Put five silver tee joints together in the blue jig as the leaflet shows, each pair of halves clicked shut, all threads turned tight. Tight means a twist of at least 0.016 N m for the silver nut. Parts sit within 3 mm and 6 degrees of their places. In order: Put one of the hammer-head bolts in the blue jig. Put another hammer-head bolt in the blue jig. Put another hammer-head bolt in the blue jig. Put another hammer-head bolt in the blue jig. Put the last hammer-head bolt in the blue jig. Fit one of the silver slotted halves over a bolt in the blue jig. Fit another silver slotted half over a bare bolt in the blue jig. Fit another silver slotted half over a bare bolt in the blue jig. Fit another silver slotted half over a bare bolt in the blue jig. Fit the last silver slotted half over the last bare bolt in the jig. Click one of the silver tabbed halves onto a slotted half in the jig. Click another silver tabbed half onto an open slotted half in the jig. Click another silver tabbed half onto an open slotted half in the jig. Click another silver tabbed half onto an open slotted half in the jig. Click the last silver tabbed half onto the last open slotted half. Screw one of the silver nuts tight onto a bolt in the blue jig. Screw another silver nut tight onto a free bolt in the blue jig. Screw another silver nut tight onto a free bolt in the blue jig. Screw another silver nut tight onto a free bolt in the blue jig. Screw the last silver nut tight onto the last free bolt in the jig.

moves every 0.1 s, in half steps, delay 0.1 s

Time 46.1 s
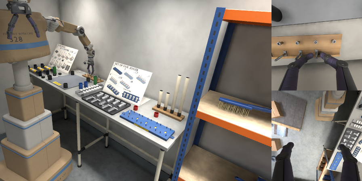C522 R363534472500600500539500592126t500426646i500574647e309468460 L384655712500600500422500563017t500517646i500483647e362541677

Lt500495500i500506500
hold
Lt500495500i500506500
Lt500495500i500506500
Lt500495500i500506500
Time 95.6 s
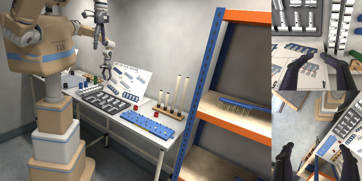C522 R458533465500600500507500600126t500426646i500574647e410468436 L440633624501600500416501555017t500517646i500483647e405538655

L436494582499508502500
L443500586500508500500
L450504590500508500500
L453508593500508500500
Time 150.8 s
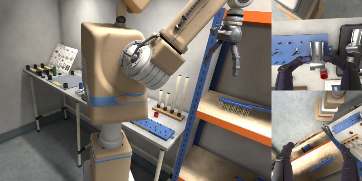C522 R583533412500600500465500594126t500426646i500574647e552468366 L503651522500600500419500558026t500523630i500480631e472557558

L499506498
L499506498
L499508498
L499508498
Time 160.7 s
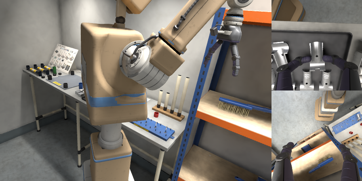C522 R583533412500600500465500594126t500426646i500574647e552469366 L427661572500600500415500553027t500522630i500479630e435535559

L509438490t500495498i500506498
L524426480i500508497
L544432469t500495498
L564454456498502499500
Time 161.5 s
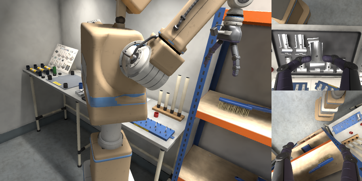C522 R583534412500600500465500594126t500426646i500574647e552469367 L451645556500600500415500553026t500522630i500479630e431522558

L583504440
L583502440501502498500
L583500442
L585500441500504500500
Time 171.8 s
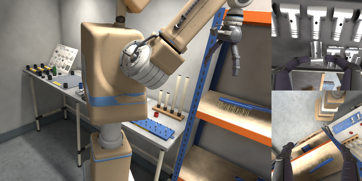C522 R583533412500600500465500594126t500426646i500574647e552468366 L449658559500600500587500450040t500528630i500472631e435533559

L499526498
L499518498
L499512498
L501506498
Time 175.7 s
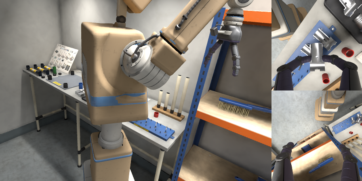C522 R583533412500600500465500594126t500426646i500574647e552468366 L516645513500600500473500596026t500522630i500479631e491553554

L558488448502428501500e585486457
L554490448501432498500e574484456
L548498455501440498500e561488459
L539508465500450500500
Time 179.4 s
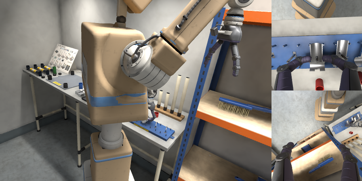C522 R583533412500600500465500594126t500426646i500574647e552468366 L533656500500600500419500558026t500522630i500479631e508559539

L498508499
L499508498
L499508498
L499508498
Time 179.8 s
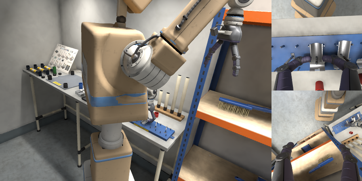C522 R583533412500600500465500594126t500426646i500574647e552468366 L533659500500600500419500558026t500522630i500479631e508560538

L498506499
L498502499
L498496499
hold
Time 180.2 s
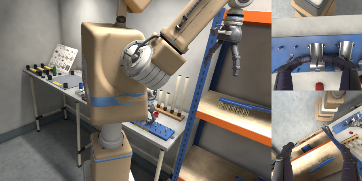C522 R583533412500600500465500594126t500426646i500574647e552468366 L533660500500600500419500558026t500522630i500479631e508561538

hold
L499498498
hold
hold
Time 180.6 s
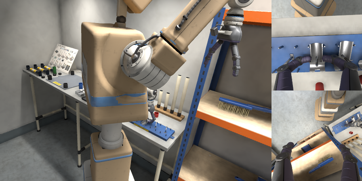C522 R583533412500600500465500594126t500426646i500574647e552468366 L533660500500600500419500558026t500522630i500479631e508561538

Lt500495498
Lt500498499i500504498
Lt500501500i500499500
Lt500502500i500497500
Lt500505500i500495500
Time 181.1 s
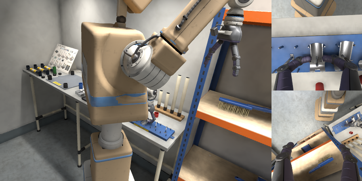C522 R583533412500600500465500594126t500426646i500574647e552468366 L533660500500600500419500558028t500523630i500479630e508561538

Lt500506500i500493500
Li500495500
hold
hold
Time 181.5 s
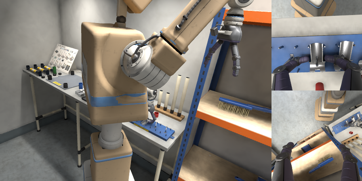C522 R583533412500600500465500594126t500426646i500574647e552468366 L533660500500600500419500558040t500529630i500472631e508561538

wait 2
L496494499
L496488499
L498474499
L500454500
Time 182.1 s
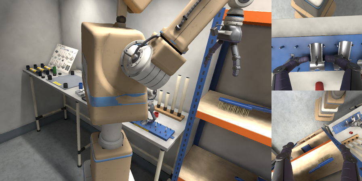C522 R583533412500600500465500594126t500426646i500574647e552468366 L532657499500600500419501558040t500529630i500472631e508559539

L491436504
L478424513e496452528
L453438528501502502500e483448539
L426472544501504502500e455466550
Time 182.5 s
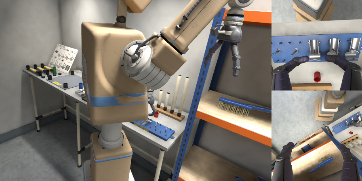C522 R584533412500600500465500594126t500426646i500574647e552468366 L528644503500600500419500559040t500529630i500472631e506550545

L410496554e426488556
L405506559
L407504557
L406502561
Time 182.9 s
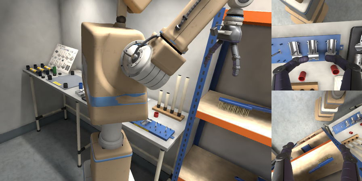C522 R583533412500600500465500594126t500426646i500574647e552468366 L508644515500600500420500560040t500529630i500472631e487548557

L407500557500498500500
L405498557
L406496555500498500500
L406494553500498500500
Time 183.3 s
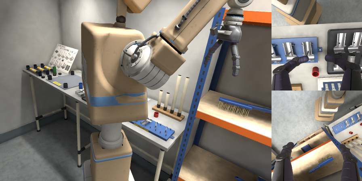C522 R583533412500600500465500594126t500426646i500574647e552468366 L488644528500600500419500558040t500529630i500472631e460542563

L405492550
L405490550
L408498549
L414514547
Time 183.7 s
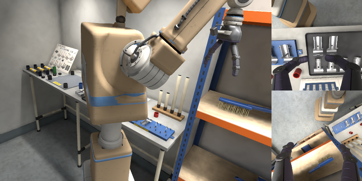C522 R583533412500600500465500594126t500426646i500574647e552468366 L468644540500600500418500558040t500529630i500472631e436532560

L434532538
L458546524
L481544509
L494528500500502500500
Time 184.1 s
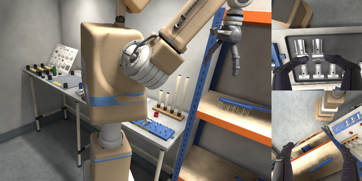C522 R583533412500600500465500594126t500426646i500574647e552468366 L458653546500600500419500558040t500529630i500472631e435532559

L497514497
hold
hold
hold
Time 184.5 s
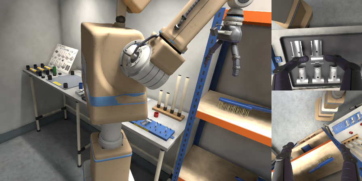C522 R583533412500600500465500594126t500426646i500574647e552468366 L458655546500600500419500559040t500529630i500472631e437534560

L499498498
L501510498
L500524500
L500530500
L501530498
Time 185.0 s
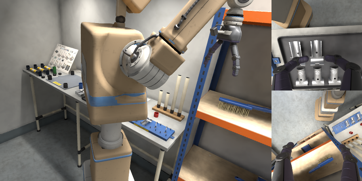C522 R583533412500600500465500594126t500426646i500574647e552468366 L458659547500600500419500559040t500529630i500472631e440537561

L499522498
L499512498
L499504498
hold
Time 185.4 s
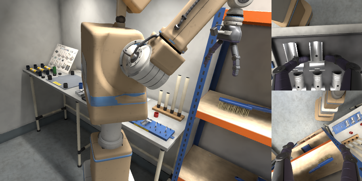C522 R583533412500600500465500594126t500426646i500574647e552468366 L458663547500600500419500559040t500529630i500472631e443540561

hold
Lt500493500i500505500
hold
Li500505500
Li500505500
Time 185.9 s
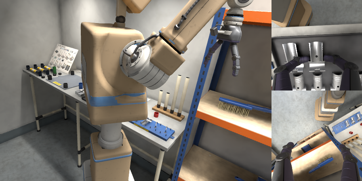C522 R583533412500600500465500594126t500426646i500574647e552468366 L458663547500600500419500559031t500523630i500475631e443540561

Lt500502499i500502499
Lt500500498i500505497
L499496498
L499488498t500497499i500505499
L499476498i500503500
L499458496t500497499i500504499
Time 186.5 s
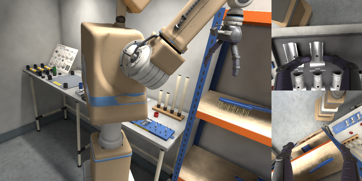C522 R583533412500600500465500594126t500426646i500574647e552468366 L458662547500600500419500559028t500523629i500479629e442539561

L504442495t500496499i500506498
L520428487i500508497
L538424475t500495499
L565444460t500494498i500509497
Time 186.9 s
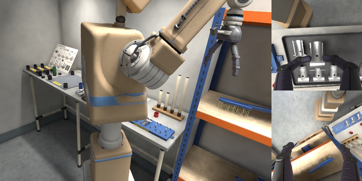C522 R583533412500600500465500594126t500426646i500574647e552468366 L461649545500600500419500559027t500523630i500480630e434531559

L585472449
L594492445
L597500442
L598498440
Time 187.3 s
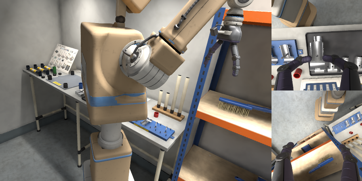C522 R583534412500600500465500594126t500426646i500574647e552468366 L479644534500600500419500559027t500523630i500480631e451540563

L594494439
L594492437502498501500
L592490438
L594492439e624520466
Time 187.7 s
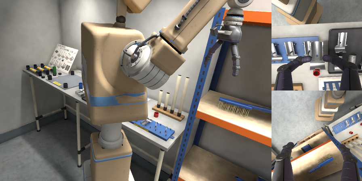C522 R583533412500600500465500594126t500426646i500574647e552468366 L500644521500600500419500558027t500523630i500480631e477549560

L591496440e616512457
L592496436e608512449
L590496436e603498443
L593494434501500498500e599490436
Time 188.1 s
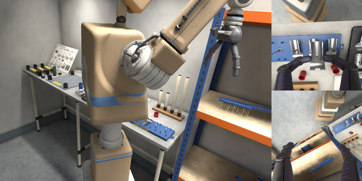C522 R583533412500600500465500594126t500426646i500574647e552468366 L520643508499600500419500558027t500523630i500480631e501551549

L588492437e583494434
L584492438e573490433
L578498443e567484431
L565508454e550494439
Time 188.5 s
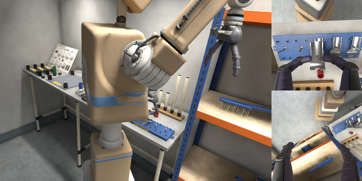C522 R583533412500600500465500594126t500426646i500574647e552468366 L539643495499600500419499558027t500523630i500479631e518548534

L546516467
L524518482
L506516493
L499510498
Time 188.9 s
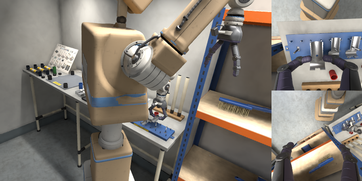C522 R584533412500600500465500594126t500426646i500574647e552468366 L548647489499600500419499558027t500523630i500479631e522551527

L498502499
hold
hold
hold
L498498499
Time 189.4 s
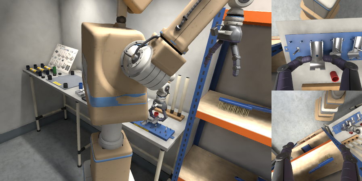C522 R583533412500600500465500594126t500426646i500574647e552468366 L548648489500600500419500558027t500523630i500479631e522551526

L499500498
L499502498
L498504499
L498504499
L498504499
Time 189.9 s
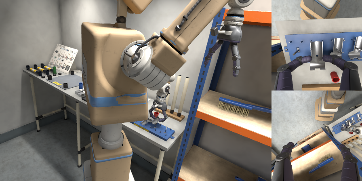C522 R583533412500600500465500594126t500426646i500574647e552468366 L549649489500600500419500558027t500523630i500479631e522552526

L496504499
L496506499
L498506499
L498508499
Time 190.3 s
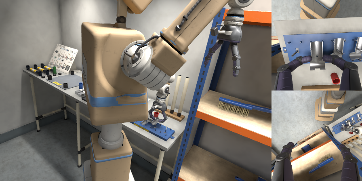C522 R583533412500600500465500594126t500426646i500574647e552468366 L549651489500600500419500558027t500523630i500479631e522553525

L498508499
L498508499
L498508499
L498508499
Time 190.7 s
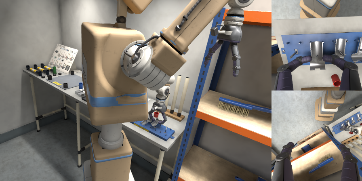C522 R583533412500600500465500594126t500426646i500574647e552468366 L549653489500600500419500558027t500523630i500479631e521554525

L496508499
L496508499
L498508499
L498508499
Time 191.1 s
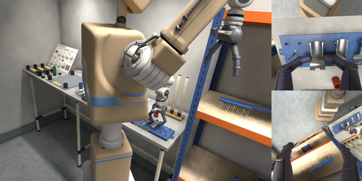C522 R583533412500600500465500594126t500426646i500574647e552468366 L549656489500600500419500558027t500523630i500479631e521556524

L499506498
L498508499
L498508499
L496508499
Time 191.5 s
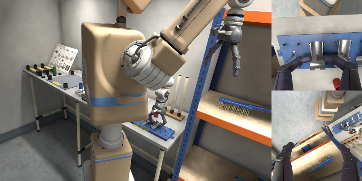C522 R583533412500600500465500594126t500426646i500574647e552468366 L549658489500600500419500558027t500523630i500479631e521557523

L496508499
L498506499i500509495
L498502499
L498496499
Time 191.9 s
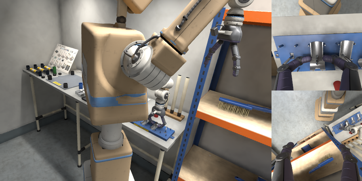C522 R583533412500600500465500594126t500426646i500574647e552468366 L549660489500600500419500558027t500523630i500480630e521558522

hold
hold
hold
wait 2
L498498499t500496498i500507497
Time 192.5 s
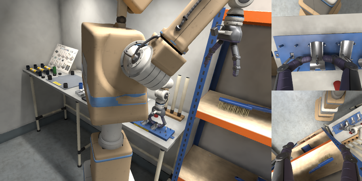C522 R583533412500600500465500594126t500426646i500574647e552468366 L549660489500600500419500558027t500523631i500480630e521558523

Lt500499499i500502499
Lt500501500i500499500
Lt500503500i500497500
Lt500506501i500494500
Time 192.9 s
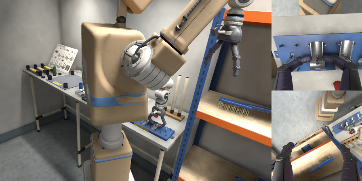C522 R583533412500600500465500594126t500426646i500574647e552468366 L549660489500600500419500558028t500524630i500479630e521558523

L498496499t500505500i500493500
hold
hold
hold
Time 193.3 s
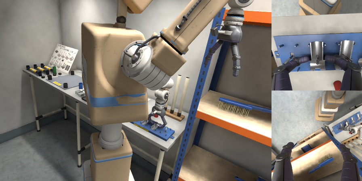C522 R583533412500600500465500594126t500426646i500574647e552468366 L549660489500600500419500558040t500529630i500472630e521558523

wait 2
L498492499
L498484499
L498466499
L493446502
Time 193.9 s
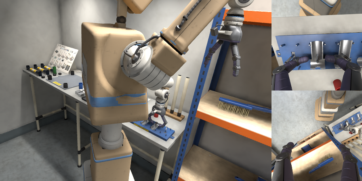C522 R583533412500600500465500594126t500426646i500574647e552468366 L549656489500600500419500558040t500529630i500472630e521556524

L481430507
L464426519
L437454534
L413486551
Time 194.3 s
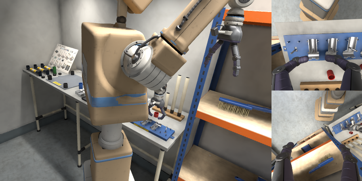C522 R584533412500600500465500594126t500426646i500574647e552468366 L541643493501600500419501558040t500529630i500472630e517550534

L401504558e437498570
L403508556e432498564
L405506557499502502500e425496562
L403504558
